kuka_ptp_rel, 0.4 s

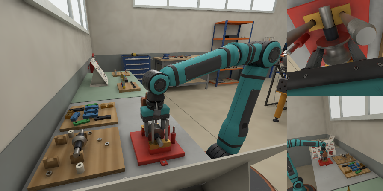R joints -5 -15 119 0 77 96, 490 38 917, 0 0 -100, 100 -1 0, 59. Base. Camera 667 551 1282, -23 -91 -34, -97 25 -1

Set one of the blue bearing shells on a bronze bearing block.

PTP_REL {A1 0.00, A2 -0.34, A3 -2.59, A4 0.01, A5 2.94, A6 -0.01}
